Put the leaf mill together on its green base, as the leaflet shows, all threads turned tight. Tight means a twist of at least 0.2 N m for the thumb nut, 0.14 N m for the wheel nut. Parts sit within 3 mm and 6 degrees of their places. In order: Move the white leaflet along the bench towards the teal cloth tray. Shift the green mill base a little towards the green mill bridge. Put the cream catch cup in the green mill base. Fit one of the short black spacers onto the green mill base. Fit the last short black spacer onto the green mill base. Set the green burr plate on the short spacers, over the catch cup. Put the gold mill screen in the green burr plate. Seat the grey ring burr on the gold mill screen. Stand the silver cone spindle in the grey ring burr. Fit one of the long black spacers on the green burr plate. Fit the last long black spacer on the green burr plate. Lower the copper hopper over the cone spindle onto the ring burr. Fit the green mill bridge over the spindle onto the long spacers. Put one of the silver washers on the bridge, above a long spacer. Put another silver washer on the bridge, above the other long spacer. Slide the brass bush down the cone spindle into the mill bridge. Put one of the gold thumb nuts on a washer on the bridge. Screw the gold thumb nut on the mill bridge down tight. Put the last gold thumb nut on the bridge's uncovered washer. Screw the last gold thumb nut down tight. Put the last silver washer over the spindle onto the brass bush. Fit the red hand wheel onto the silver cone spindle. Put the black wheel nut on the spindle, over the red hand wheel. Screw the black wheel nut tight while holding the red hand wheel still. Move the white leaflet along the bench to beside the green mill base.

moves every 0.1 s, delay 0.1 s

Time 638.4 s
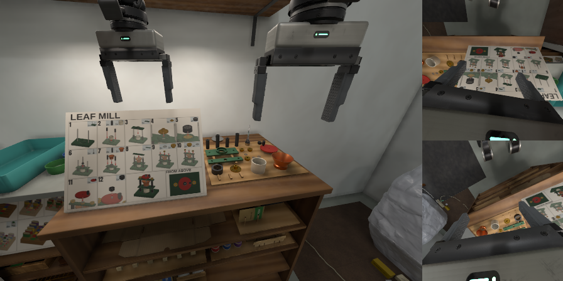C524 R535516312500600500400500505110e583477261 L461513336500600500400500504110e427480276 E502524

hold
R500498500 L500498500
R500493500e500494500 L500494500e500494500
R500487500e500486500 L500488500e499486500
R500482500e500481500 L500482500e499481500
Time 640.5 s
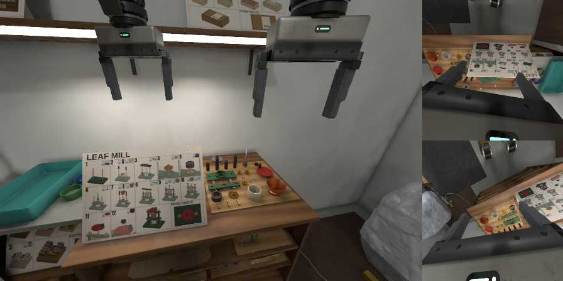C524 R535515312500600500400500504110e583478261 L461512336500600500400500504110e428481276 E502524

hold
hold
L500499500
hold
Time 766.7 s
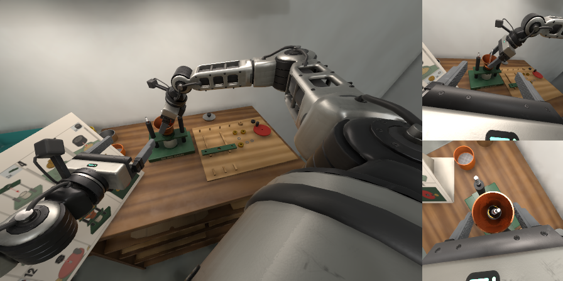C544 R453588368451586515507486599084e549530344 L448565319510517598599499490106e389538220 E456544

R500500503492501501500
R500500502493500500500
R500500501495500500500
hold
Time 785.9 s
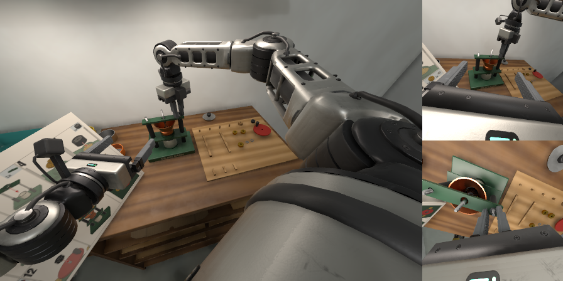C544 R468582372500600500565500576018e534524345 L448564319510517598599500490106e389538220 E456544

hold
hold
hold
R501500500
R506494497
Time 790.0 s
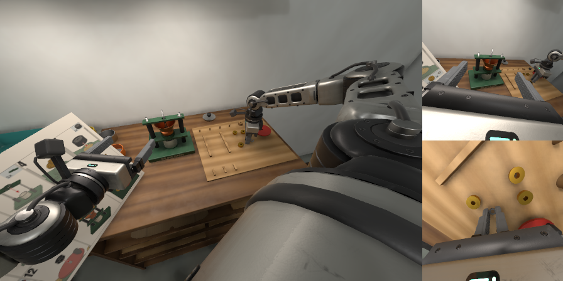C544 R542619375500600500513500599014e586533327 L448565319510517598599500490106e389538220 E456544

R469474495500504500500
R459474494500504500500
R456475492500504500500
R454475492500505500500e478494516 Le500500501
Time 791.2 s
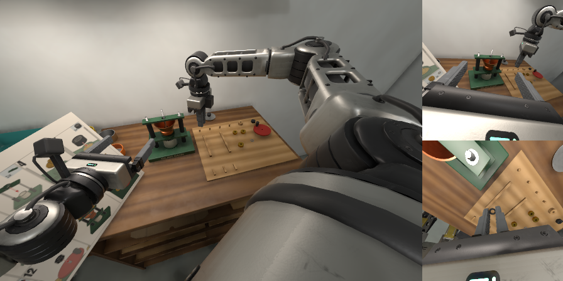C544 R488587366501600500534500594014e558526343 L448564319510517598599500490106e389538220 E456544

R454475492500504501500
R455475492500504500500
R455476492500505500500
R455478494500505500500
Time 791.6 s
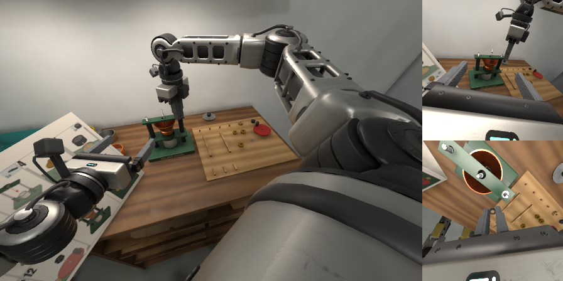C544 R465574362500600500541500591014e535520345 L448564319510517598599500490106e389538220 E456544

R457481495500504500500e457488493
R461487498501503501500
R465493501501503501500
R470501505
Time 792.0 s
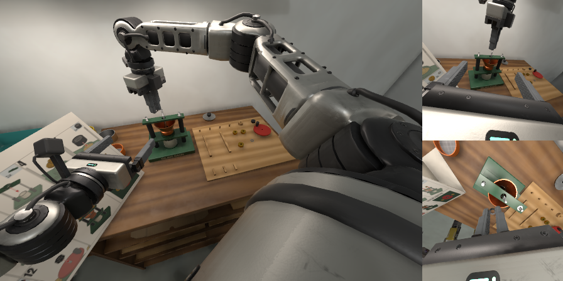C544 R449568361500600500546500589014e521517342 L448564319510517598599500490106e389538220 E456544

R474507508
R480508508
R487507507
R494504504
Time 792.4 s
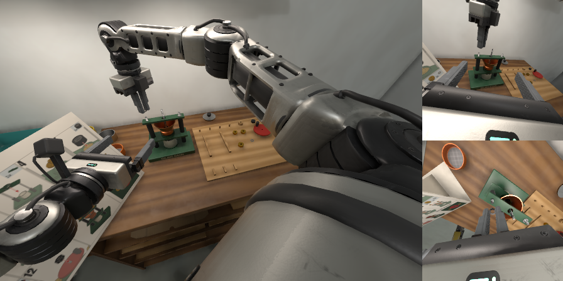C544 R439571363500600500547500589014e507519338 L448564319510517598599500490106e389538220 E456544

hold
hold
hold
R500508500500501500500
R500516501
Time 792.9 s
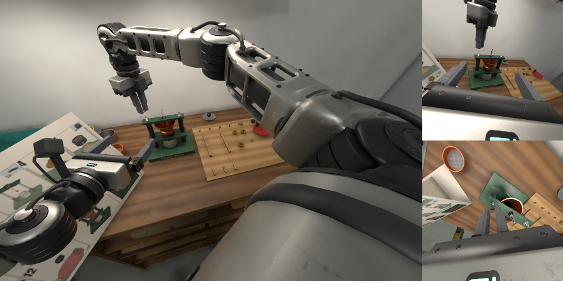C544 R438572364500600500547500588014e505520337 L448564319510517598599500490106e389538220 E456544

R500516501
R500510500
R500507499
R500504500
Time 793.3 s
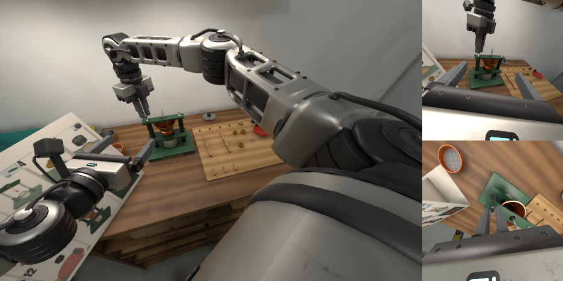C544 R438577364500600500547500588014e505522337 L448564319510517598599500490106e389538220 E456544

R500502500
hold
R500500500
hold
R500500500500500500509
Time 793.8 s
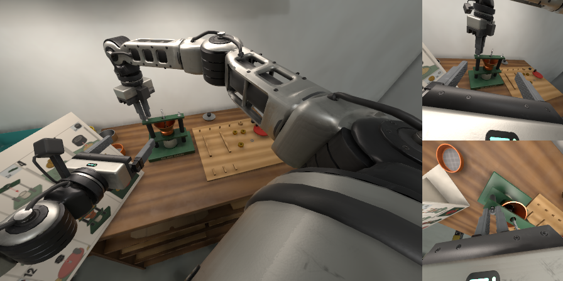C544 R438579364500600500547500588014e505523337 L448564319510517598599500490106e389538220 E456544

R500501500
R500503500
R500507500
R500508500
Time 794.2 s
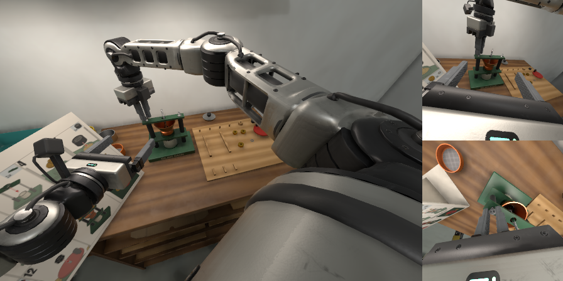C544 R438580364500600500547500588014e505523338 L448564319510517598599500490106e389538220 E456544

R500507500
R500505500
hold
R500501500500500500510
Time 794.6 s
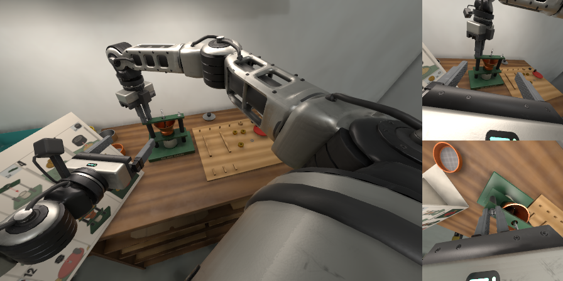C544 R438582364500600500547500588014e505524338 L448564319510517598599500490106e389538220 E456544

hold
hold
R501501503
R502501505
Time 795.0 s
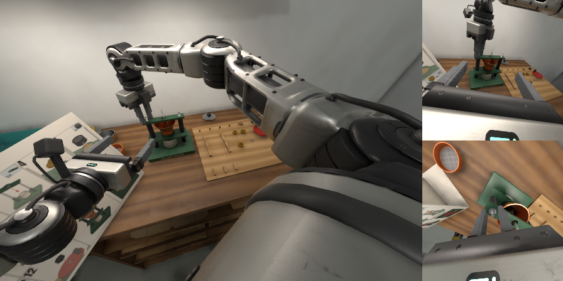C544 R438582364500600500547500588024e505524338 L448564319510517598599500490106e389538220 E456544

R502501504500500500497
R501501501500500500496
R498501496
R497501493500500500497
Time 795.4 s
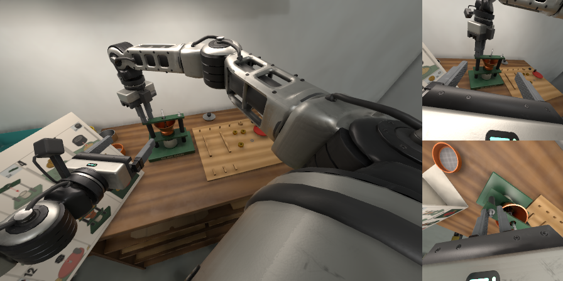C544 R439582365500600500547500588020e505525338 L448564319510517598599500490106e389538220 E456544

R496501493
R498501497
R500501500
R501501502500500500508
hold
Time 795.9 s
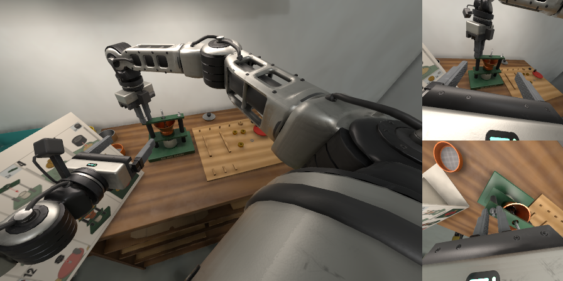C544 R438582364500600500547500588018e505524338 L448564319510517598599500490106e389538220 E456544

R500501502
hold
R501500500
R506497497
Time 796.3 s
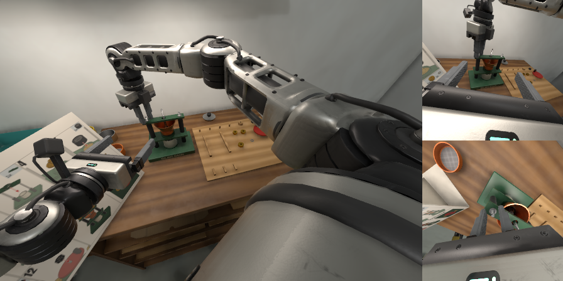C544 R438582364500600500547500588026e505525338 L448564319510517598599500490106e389538220 E456544

R512493494
R520487490
R526483487
R530483489
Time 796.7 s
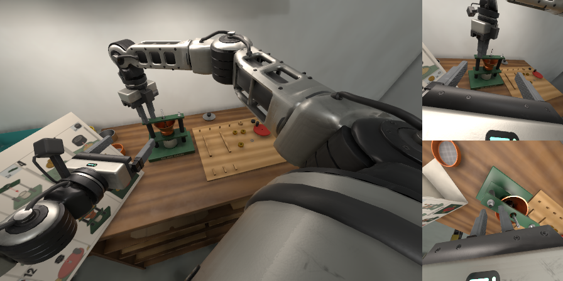C544 R443579361500600500547500588026e512522340 L448564319510517598599499490106e389538220 E456544

R532485493499500500514
R536490501
R541494509
R544500516500501499500
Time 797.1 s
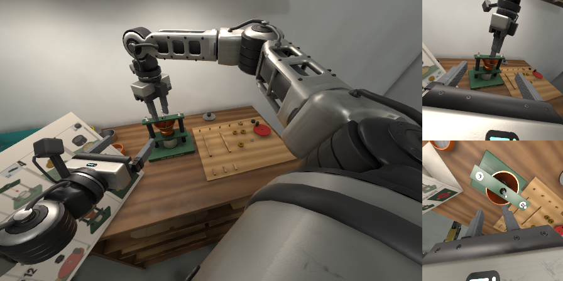C544 R460573359500600500547500588040e533519344 L448564319510517598599499490106e389538220 E456544

R544505519e539501500
R543511519499501500500
R542515519499501500500
R541521518500501499500
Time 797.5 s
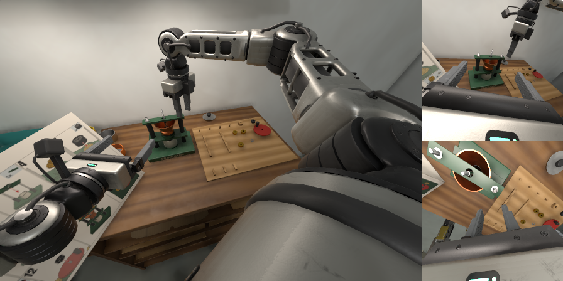C544 R477575366500600500548500587040e546520344 L448564319510517598599500490106e389538220 E456544

R539524517
R539527517500501500500
R539527518
R539527518500501500500
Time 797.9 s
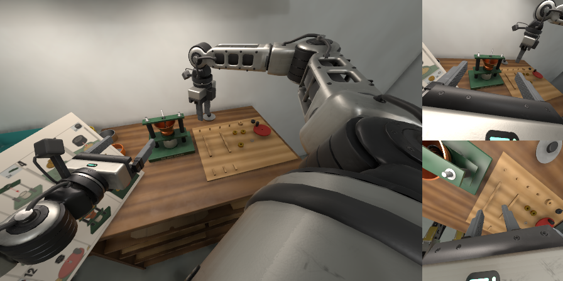C544 R494585374500600500550500587040e559526342 L448565319510517598599499490106e389538220 E456544

R538527517
R538528517
R539528517500501500500
R539527517
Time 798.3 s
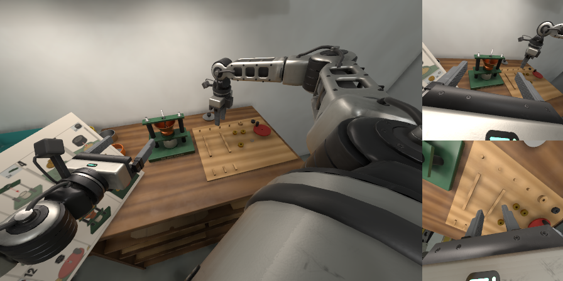C544 R514599383500600500550500586040e570531338 L448565319510517598599500490106e389538220 E456544

R537526517501501500500
R530521514
R521515509
R510507505
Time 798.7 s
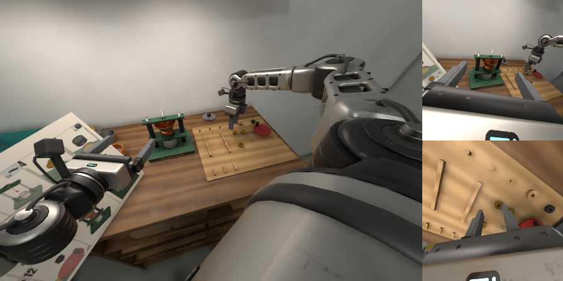C544 R527609389500600500552500586040e573533337 L448565319510517598599500490106e389538220 E456544

R503502501
hold
hold
R500505500
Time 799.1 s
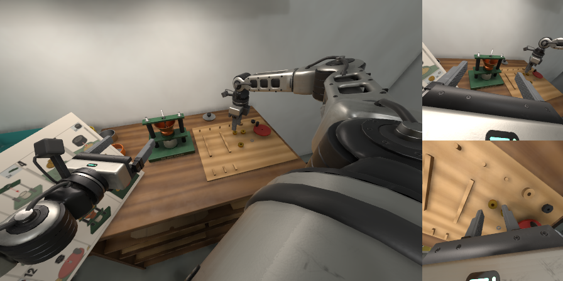C544 R530611390500600500552500586040e573533336 L448565319510517598599500490106e389538220 E456544

R500511501e495500503
R499518501e492501505
R499520500500501500500
R500515500
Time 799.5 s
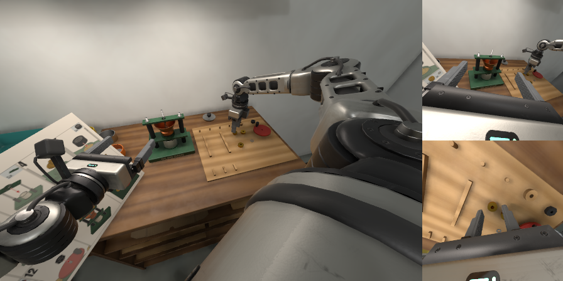C544 R530616390500600500552500586040e571534338 L448564319510517598599499490106e389538220 E456544

R501509500
R500504500
hold
hold
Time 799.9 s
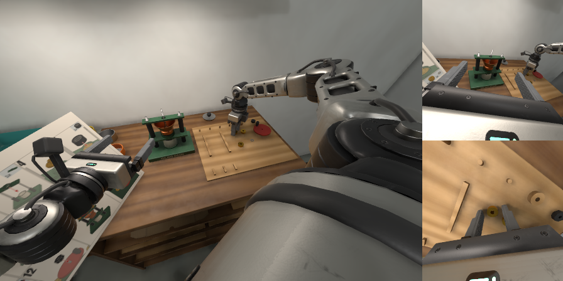C544 R530619390500600500552500585040e570534338 L448564319510517598599500490106e389537220 E456544

R500500500500500500460
hold
hold
hold
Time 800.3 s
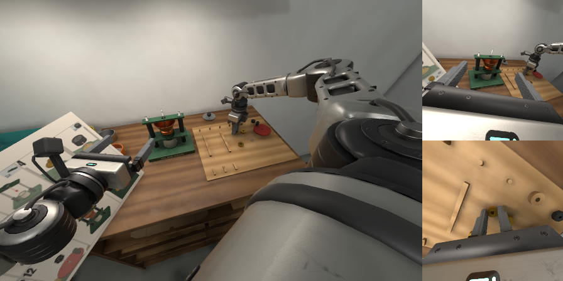C544 R530619390500600500552500585022e570534338 L448564319510517598599500490106e389538220 E456544

R500495500
R499486499
R491476497
R479470495
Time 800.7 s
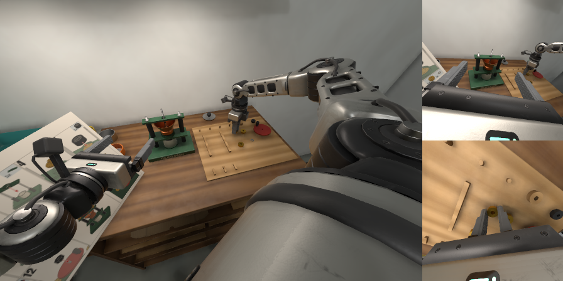C544 R530617390500600500552500585022e571533338 L448564319510517598599500490106e389538220 E456544

R470468492
R464467490
R461468489499501500500
R460468489
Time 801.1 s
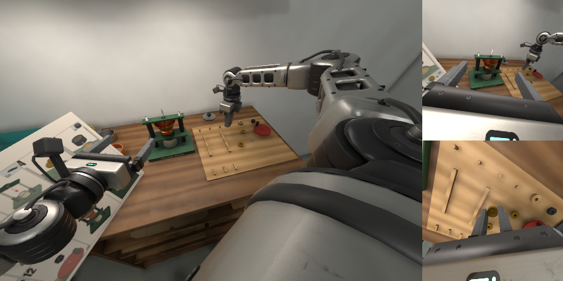C544 R518603387500600500552500585022e569530339 L448564319510517598599500490106e389538220 E456544

R461468489
R461467489500501500500
R461468489
R460468489
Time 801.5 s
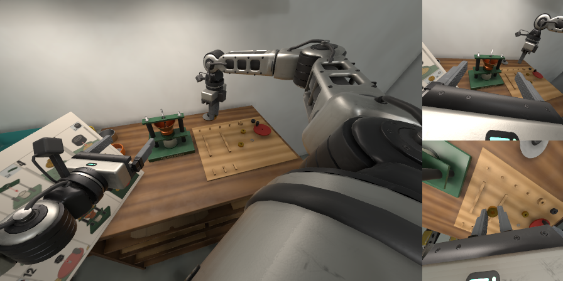C544 R498587381500600500554500584022e557525343 L448564319510517598599500490106e389538220 E456544

R460469489500501500500e470484505
R460471488
R459474488
R457477488
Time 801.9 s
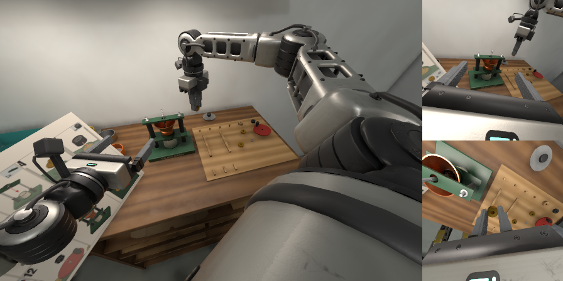C544 R483575377500600500555500584022e547521344 L448564319510517598599500490106e389538220 E456544

R455480488500501500500
R453483487
R458487488
R467492491
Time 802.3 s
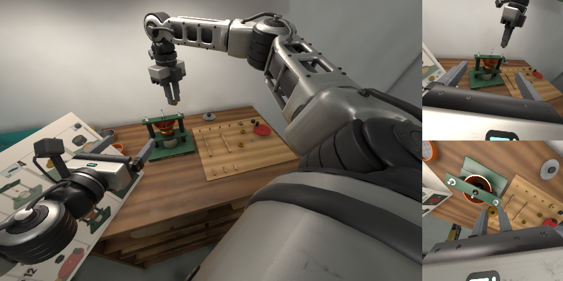C544 R463566371500600499556500583022e529516344 L448564319510517598599500490106e389538220 E456544

R479496494500501501500
R491498497
hold
hold
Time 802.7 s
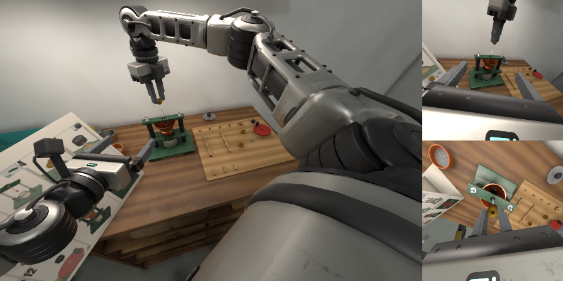C544 R453564368500600500556500583022e520515342 L448564319510517598599499490106e389538220 E456544

R500509501
R500518501
R500518501501500499500
R500513500
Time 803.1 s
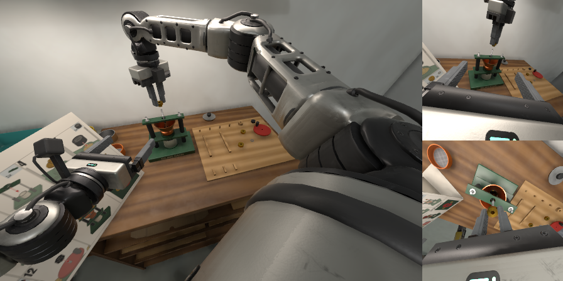C544 R453567369500600500556501583022e520517342 L448564319510517598599500490106e389538220 E456544

R499512499502500499500
R500515499503500498500
R500515498503500497500
R499513499503500498500
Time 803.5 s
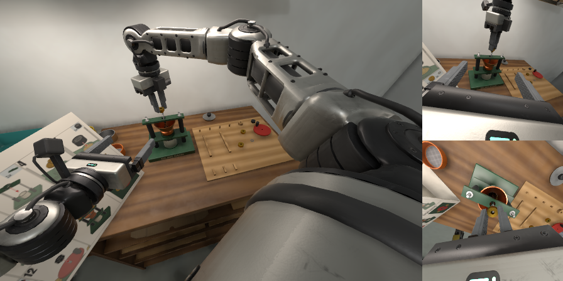C544 R453575368503600503556496583022e519520342 L448564319510517598599500490106e389538220 E456544

R499509500502500499500
R501505501
R501502501
R502502502
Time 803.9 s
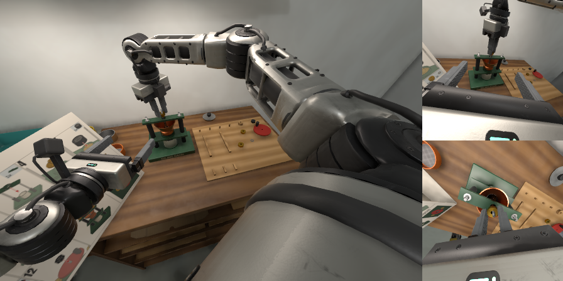C544 R453577368504600506556493582022e519521342 L448564319510517598599500490106e389538220 E456544

hold
R501500502
R501500502498500502500
R500501501496500503500
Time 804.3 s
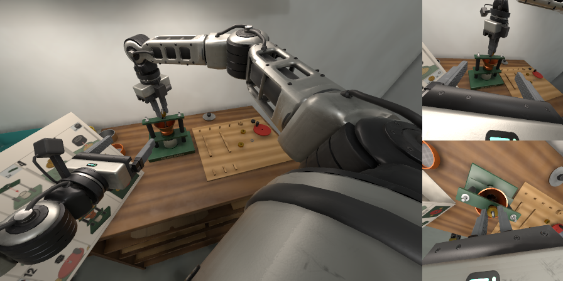C544 R453578369504600506556493583022e519521342 L448564319510517598599500490106e389538220 E456544

R500501500496500503500
R499500499497500502500
R499500498
hold
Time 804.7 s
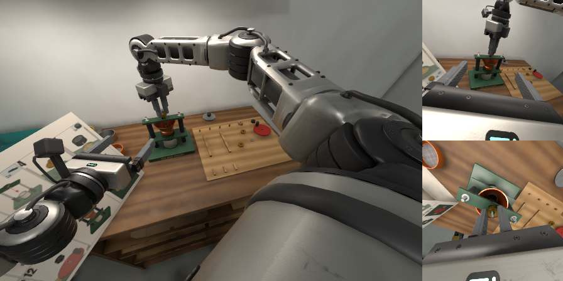C544 R453578369500600500556500583022e520522343 L448564319510517598599500490106e389538220 E456544

hold
R500500500
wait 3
R500501500
R500502500
R500504500
